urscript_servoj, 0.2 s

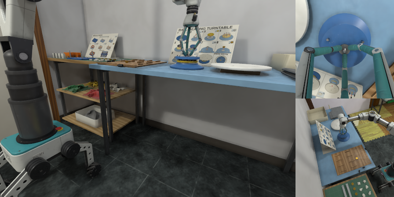R joints 106 69 -99 67 93 -90 -89, 582 -670 861, 0 0 -100, 5 100 0, 20, tips 0 -16 198, 14 8 199, -15 8 199. Torso joints 249. Base. Camera -275 -918 879, 81 49 -33, 52 -85 2
servoj([1.8510, 1.2016, -1.7328, 1.1621, 1.6224, -1.5641, -1.5617])
rq_move(226)
set_thumb([0.000, -0.016, 0.198])
set_index([0.014, 0.008, 0.199])
set_middle([-0.015, 0.008, 0.199])
set_torso([0.249])
set_base([0.000, 0.000, 0.0000])

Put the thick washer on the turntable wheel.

servoj([1.8501, 1.2017, -1.7334, 1.1625, 1.6222, -1.5629, -1.5614])
rq_move(248)
set_thumb([0.000, -0.021, 0.198])
set_index([0.016, 0.009, 0.198])
set_middle([-0.016, 0.009, 0.198])
set_base([0.000, 0.000, 0.0002])
